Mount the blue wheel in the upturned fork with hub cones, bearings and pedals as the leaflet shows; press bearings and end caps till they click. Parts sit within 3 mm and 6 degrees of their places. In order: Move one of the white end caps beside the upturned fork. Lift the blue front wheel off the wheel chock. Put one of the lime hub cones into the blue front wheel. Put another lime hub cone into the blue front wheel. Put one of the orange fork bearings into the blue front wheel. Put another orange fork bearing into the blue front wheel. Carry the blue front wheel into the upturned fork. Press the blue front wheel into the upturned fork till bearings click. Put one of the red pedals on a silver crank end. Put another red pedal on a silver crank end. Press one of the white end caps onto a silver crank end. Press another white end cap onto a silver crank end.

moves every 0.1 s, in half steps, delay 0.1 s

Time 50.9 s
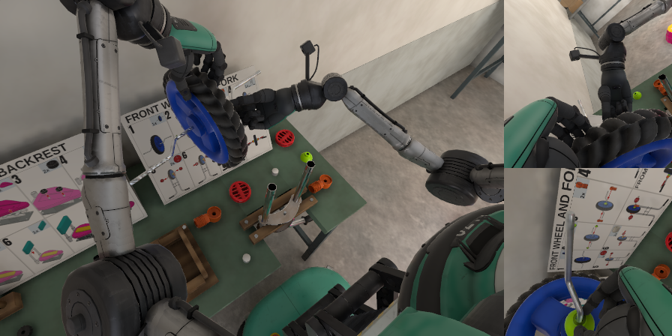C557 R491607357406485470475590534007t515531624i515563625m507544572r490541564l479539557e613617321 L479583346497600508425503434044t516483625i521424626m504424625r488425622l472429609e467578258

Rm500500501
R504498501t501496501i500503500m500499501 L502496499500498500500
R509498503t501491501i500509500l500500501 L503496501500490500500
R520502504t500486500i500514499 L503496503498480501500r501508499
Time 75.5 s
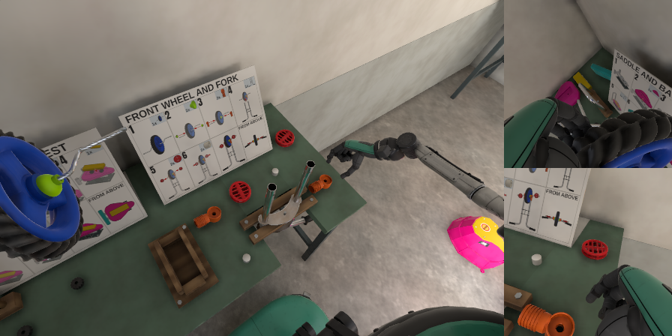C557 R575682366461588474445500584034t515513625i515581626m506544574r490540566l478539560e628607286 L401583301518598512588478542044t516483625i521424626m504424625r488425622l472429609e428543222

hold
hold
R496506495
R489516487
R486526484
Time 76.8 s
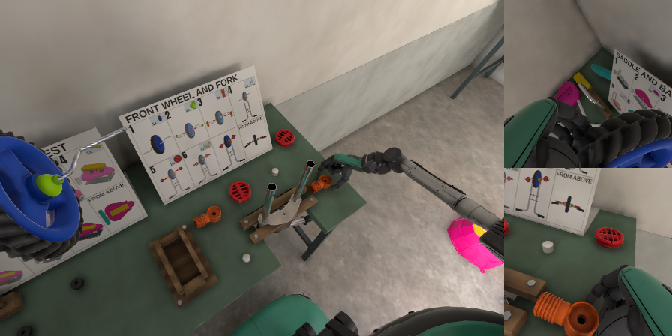C557 R569692361461588474445500584034t515513625i515581626m506544574r490540566l478539560e623611284 L401583301518598512588478542044t516483625i521424626m504424625r488425622l472429609e428543222

hold
Rt500504500i500497500
Rt500506500i500495500
Ri500495500
Rt500505500i500494500
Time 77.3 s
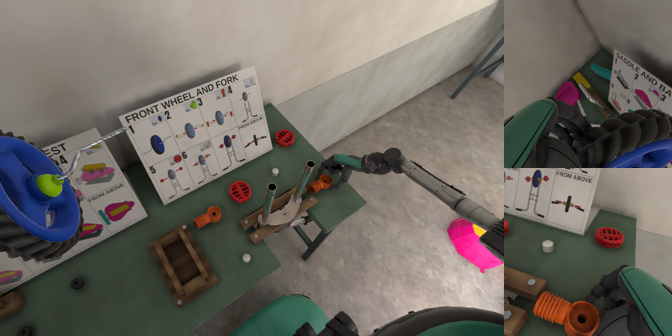C557 R569692361461588474445501584028t515517625i515577626m506544574r490540566l478539560e623611284 L401583301518598512588478542044t516483625i521424626m504424625r488425622l472429609e428543222

Rt500504500i500494500
Rt500504500i500494500
Rt500505500i500494500
Rt500503499i500496499
Rt501509498i501490498m500500498r500500498l501500498
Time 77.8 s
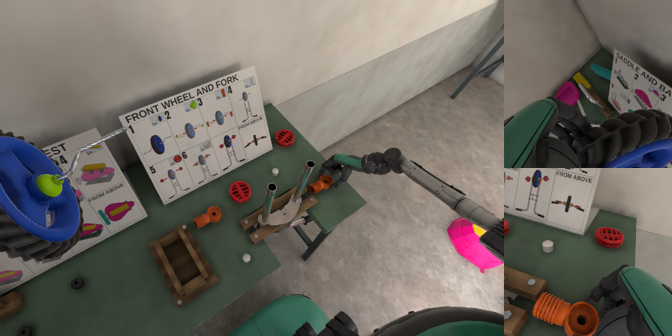C557 R569692361461588474445501584022t515521625i515572626m506544574r490540566l478539560e623611284 L401583301518598512588478542044t516483625i521424626m504424625r488425622l472429609e428543222

Rt501515496i502484496m500500497r500500497
R500496500t501518496i502483496m500500497l501500497 L504496501
R499484498t501518496i502482495m500500497r500500497l501500497 L518496509
R497466499501500502500m500500497r500500497e527484497 L535494518
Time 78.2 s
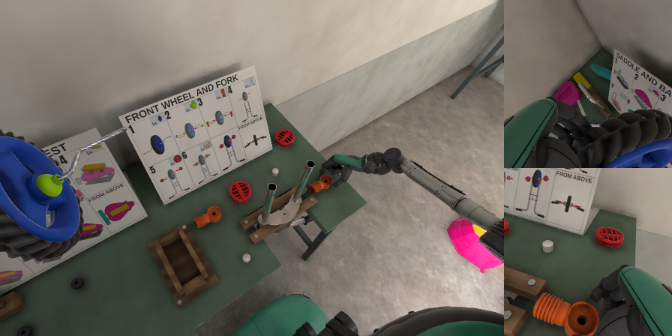C557 R569692361461588474445501584020t515522624i515571625m506544571r490540564l479539558e623611284 L401583301518598512588478542044t516483625i521424626m504424625r488425622l472429609e428543222

R489444506498504507500m500500497r500500497l501500498 L554494528t501453481
R479428511492508513500m500500497r500500497l500500498 L565494535502500499500
R461418515485512520500 L570494540
R448418515480514523500m500500497r500501497l500500498 L570494538501500497500e522484535
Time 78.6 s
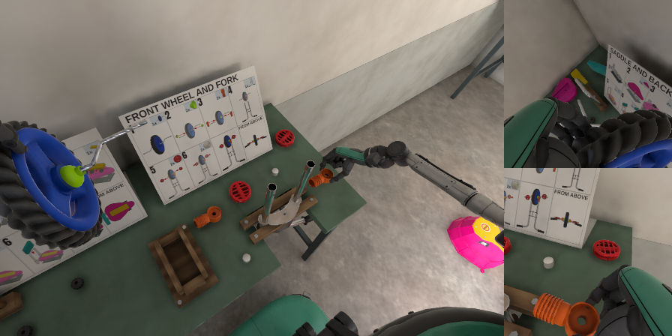C557 R566679362455585472449501586020t515522624i514570625m506544567r490540560l479539554e629607284 L413583308518598513588478541044t515483625i521424626m504424625r488425622l472429609e432543229

R441418513479514526500 L568494538501500497500e525478532
R438418510478514529500m500500497l500501498 L567492537e527482535
R437418506477514527500 L570494538501502497500e530484539
R434418505477514527500m500501498r499501499 L567492537e532480538
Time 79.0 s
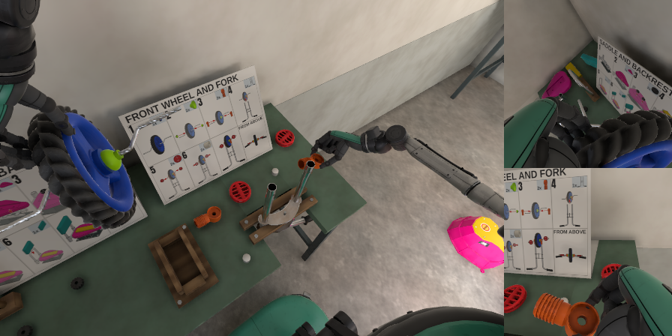C557 R554664364439572466457506590020t515522624i514570625m506544565r490540558l479539553e629606286 L425583316519597513588478541044t515483625i521424626m504424625r488425622l472429609e436541235

R433426501477514527500 L554496528502500499500e527488529
R431422502477514527500l500501499 L536494520e518492517
R430424498477514525500r500501499 L518496509
R429422496477514525500
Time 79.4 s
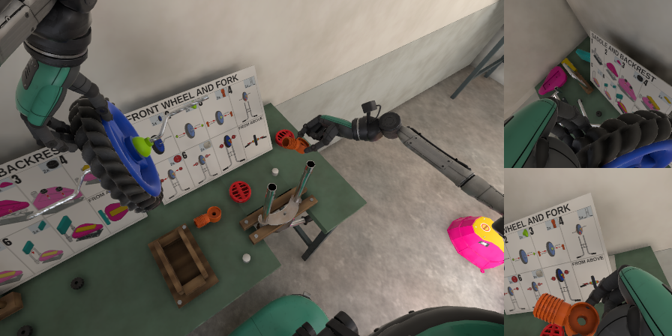C557 R537645365423551462465515592020t515522624i514570625m506545563r490541557l478541551e627606289 L437582323519597514588477541044t515483625i521424626m504424625r488425622l472429609e442538242

R430424494475514525500
R430424492475512527500
R430428492477512527500
R428428493477512525500
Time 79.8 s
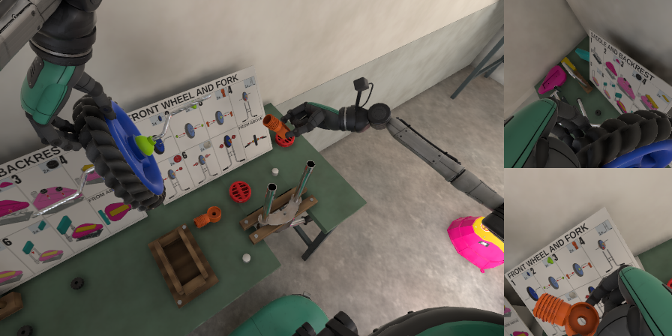C557 R524630364413532463470526592020t515522624i514570625m506545563r490542556l478541551e624607291 L437582323519597514588477541044t515483625i521424626m504424625r488425622l472429609e442538242

R427428489475512525500
R426428487475510525500
R426430487475510525500
R428432486477508525500
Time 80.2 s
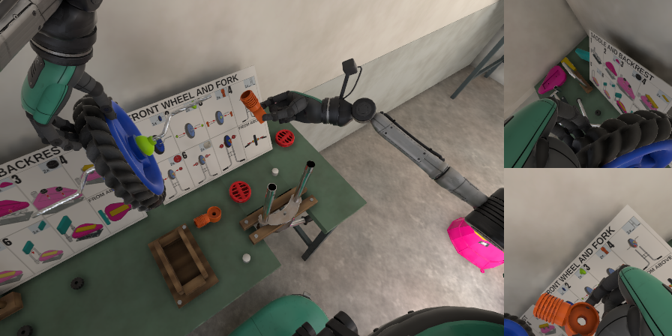C557 R508614362406510467472537589020t515522624i514570625m506545563r490542556l478541551e618609294 L437582323519597514588477541044t515483625i521424626m504424625r488425622l472429609e442538242

R441446486482506521500
R459464491488504515500
R479482494494502508500
R495492497
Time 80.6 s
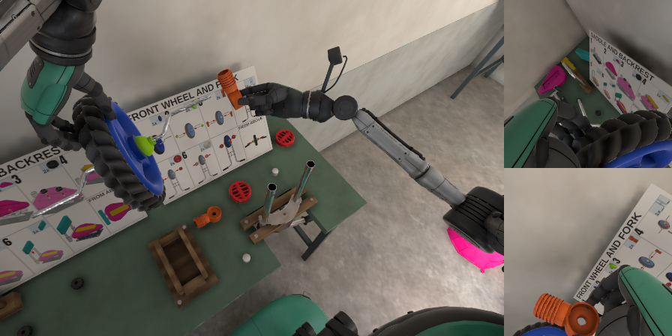C557 R495602359405492471470545584020t515522624i514570625m506545563r490542556l478541551e609612295 L437582323519597514588477541044t515483625i521424626m504424625r488425622l472429609e442538242

R502498499
hold
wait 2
L499494498
L499494496
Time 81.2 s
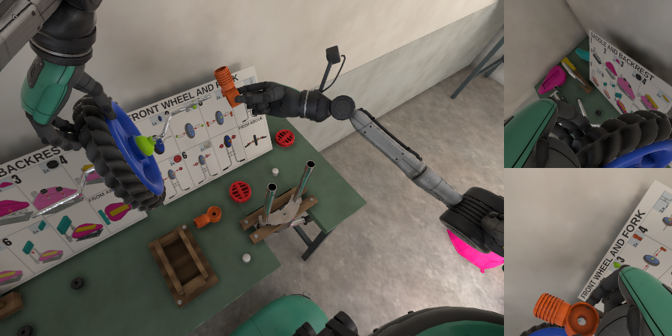C557 R494601359405490471470546584020t515522624i514570625m506545563r490542556l478541551e609612295 L437582323519597514588477541044t515483625i521424626m504424625r488425622l472429609e442538242

hold
hold
Rt500518496r500501499l500501500
hold
R496494495498500501500
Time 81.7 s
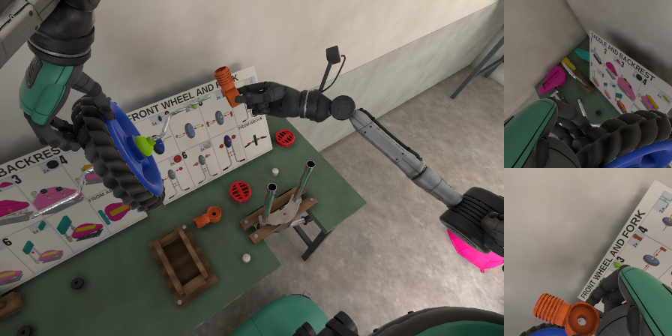C557 R494601359405490471470546584020t515522624i514570625m506545563r490542556l478541551e609612295 L437582322519597514588477541044t515483625i521424626m504424625r488425622l472429609e441538242

R490484491
R480472484496500501500
R474462479496500501500
R471466478497500503500
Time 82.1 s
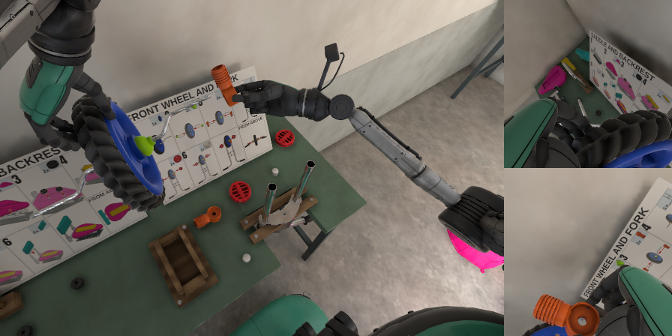C557 R492598358405490472470547583020t514522624i514570625m506545563r490543556l478542551e608612296 L437582323519597514588477541044t515483625i521424626m504424625r488425622l472429609e441538242

R470482480
R476494485
R484498489
R491500492
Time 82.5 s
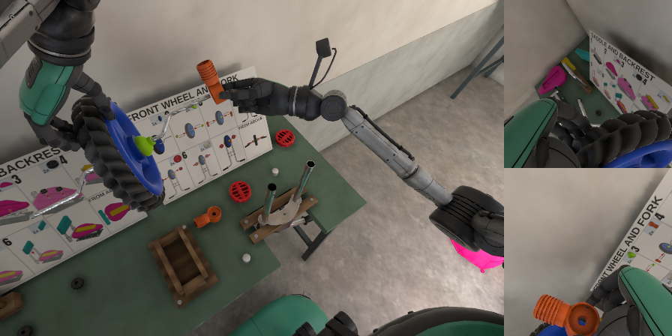C557 R486594354405488472470548582020t514522624i514570625m506545563r490543556l478542551e603613296 L437582323519597514588477541044t515483625i521424626m504424625r488425622l472429609e441538242

R497500497
hold
hold
R499500498498500501500
R497502497
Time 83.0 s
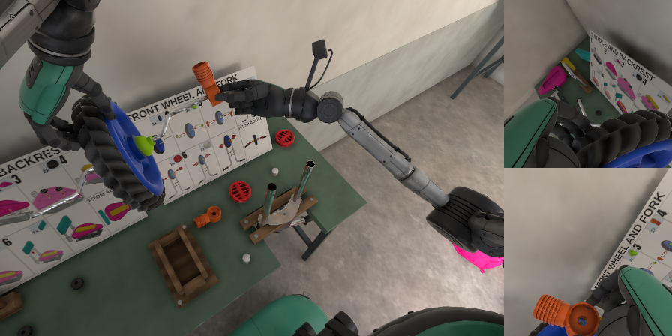C557 R485594353405488472470548582020t514522624i514570625m506545563r490543556l478542551e603613296 L437582323519597514588477541044t515483625i521424626m504424625r488425622l472429609e441538242

R494502496
R492502496499500503500
R492502496
R492502496499500503500
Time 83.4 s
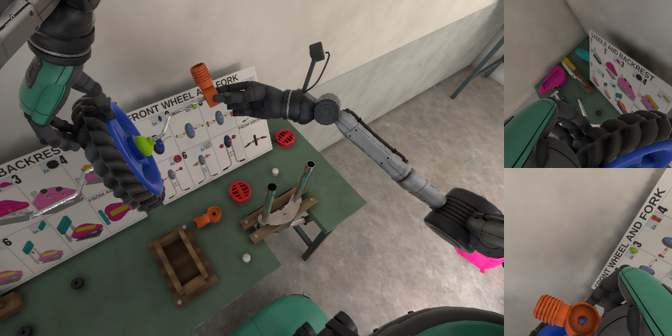C557 R483595353405486472469549582020t514522624i514570625m506545563r490543556l478542551e602614296 L437582323519597514588477541044t515483625i521424626m504424625r488425622l472429609e441538242

R494500496
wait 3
Rt502518496
hold
hold
Lt503453481m501516495r499507498
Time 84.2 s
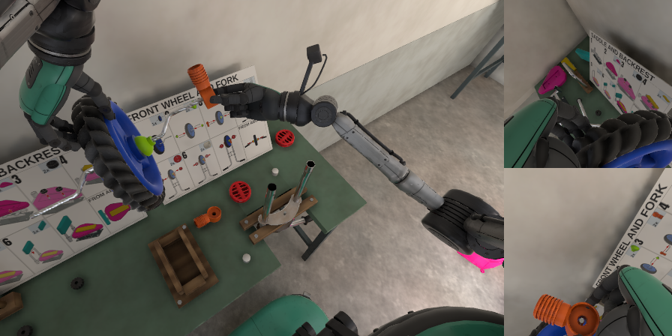C557 R482595352405486472469549582020t514522624i514570625m506545563r490543556l478542551e601614295 L437582323519597514588477541044t515483625i521424626m504424625r488425622l472429609e441538242

hold
hold
R489502491498500501500
R474506486499500503500
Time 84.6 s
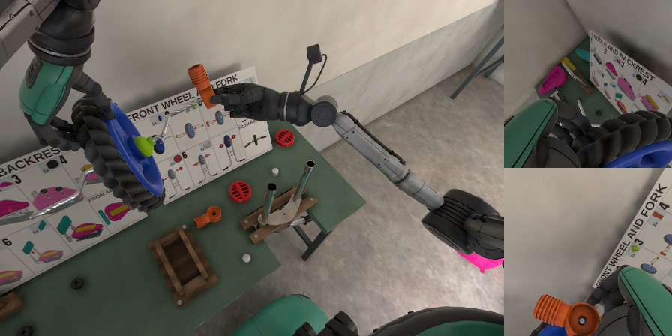C557 R482595352405486472469549582020t514522624i514570625m506545563r490543556l478542551e601614295 L437582323519597514588477541044t515483625i521424626m504424625r487425622l472429609e441538242

R461508479501502502500
R454508475501504502500
R451510472
R451510474e463506491
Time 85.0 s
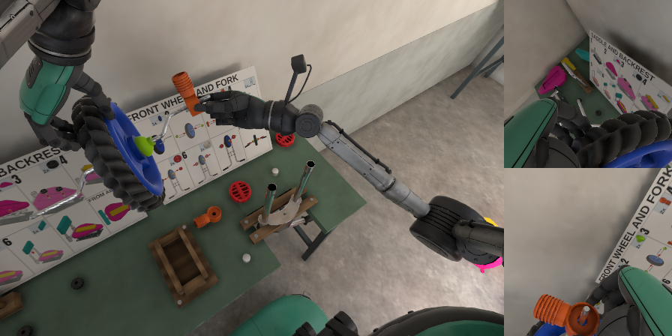C557 R473597347405484473469549582020t514522624i514570625m506545563r490543556l478542551e595617293 L437582323519597514588477541044t515483625i521424626m504424625r487425622l472429609e441538242

R461508479e473502494
R476504485e479502494
R489504491e488504496
Re495502497
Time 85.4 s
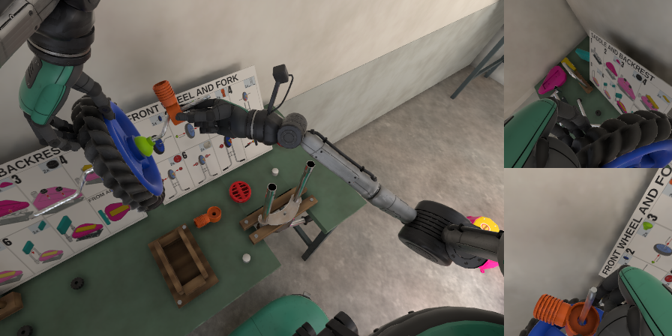C557 R466599344405484474469549582020t514522624i514570625m506545563r490543556l478542551e589618291 L437582323519597514588477541044t515483625i521424626m504424625r487425622l472429609e441537242

hold
hold
Rt501509498i501491498
Rt499500500i500499500
Rt500499500i500501500
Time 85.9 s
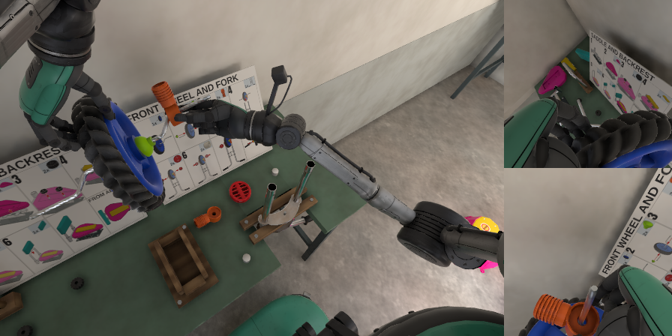C557 R466599343405484474469549582021t514522624i514571625m506545563r490543556l478542551e588618291 L437582323519597514588477541044t515483625i521424626m504424625r487425622l472429609e441537242

R503498501t500498500i500502500
R509496503t500498500i500502500
R517494507t500498500i500502500
R527492510t501496500i501505500m500499504r500499504l501499503
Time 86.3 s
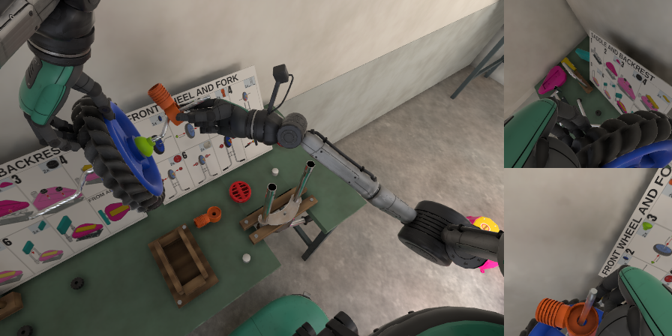C557 R467598344405484474469549582024t514519624i514573625m506545563r490543556l478542551e589618291 L437582323519597514588477541044t515483625i521424626m504424625r487425622l472429609e441537242

R529492511t501497500m500499506r500499503l500499503
R527494510m500500507r500498507l501498506
R520494508i500501500m500500506r500499504l500499503
Rm500500505l500500503
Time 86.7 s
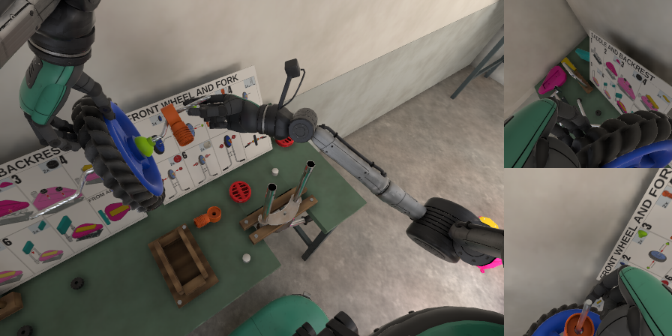C557 R472597347405484474469549582029t514516624i515578625m506544569r490541561l478540555e593617292 L437582323519597514588477541044t515483625i521424626m504424625r487425622l472429609e441537242

Rm500499504r500500502l500500502 Lr501506499
Rr500500502
Rr500500502
Rt501503500i500497500r500499503l501499502
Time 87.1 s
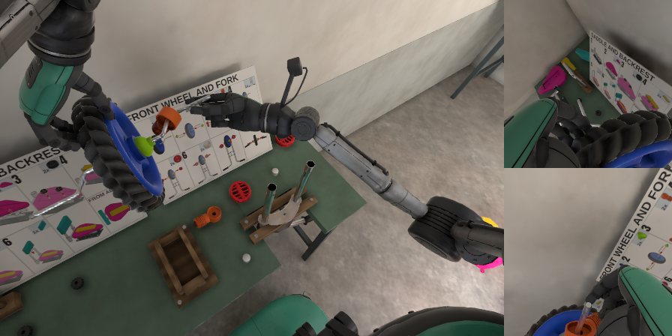C557 R473597347405484474469549582029t514516624i515578625m506543574r490541564l478540558e594617293 L437582323519597514588477541044t515483625i521424626m504424625r488424622l472429609e441537242

Rt501509500i500492500
Rt500512500i500488500
Rt500511500i500489500
Rt500503499i500495499r500500499
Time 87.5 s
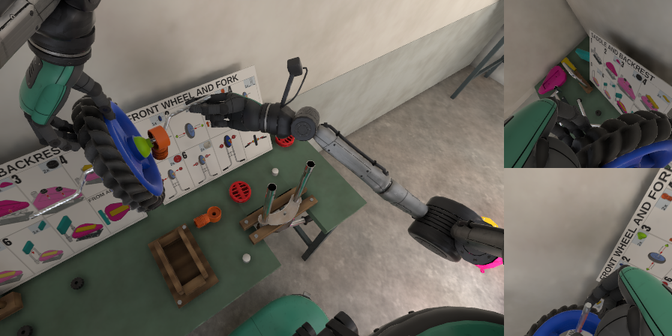C557 R473597347405484474469549582013t515527624i515567626m506543574r490540566l479539560e594617293 L437582323519597514588477541044t515483625i521424626m505424625r488424622l472429609e441537242

R494502494t500499500i500498500r500501500
R486504490t500499500i500499500
R478506484t501507499i501493499m500500499r500500499l500500499
R473506482t500501500i500498500m500500501r499500500l500501500
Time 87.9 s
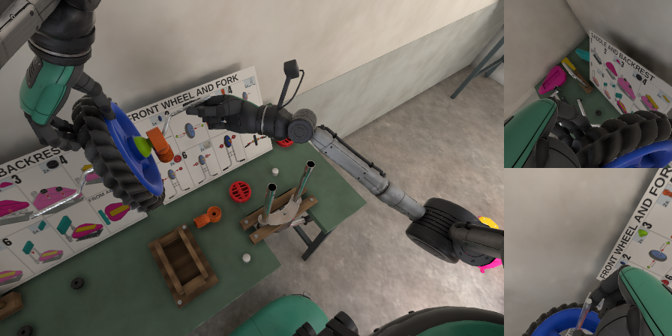C557 R471598346405484474469549582012t515527624i515565625m506543574r490540566l479539560e593617292 L437582323519597514588477541044t515483625i521424626m505424625r488424622l472429609e441537242

R473508482t500502500i500498500r499500500l500501500
R473506484t500506498i501494498m500500499r500500499l500500499
R475506483t500501500i500499500m500501500r501500500l500499500
R479506482i500502501
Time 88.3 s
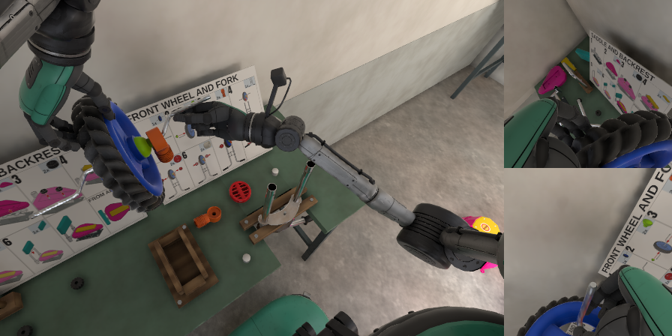C557 R465599342405484474469548582004t515532623i516559624m507543574r490540565l479540559e588618290 L437582323519597514588477541044t515483625i521424626m505424625r488424622l472429609e441537242

R485506480i499506502r500500501
R490506478i500503501
R494506477i500501500
R496508476
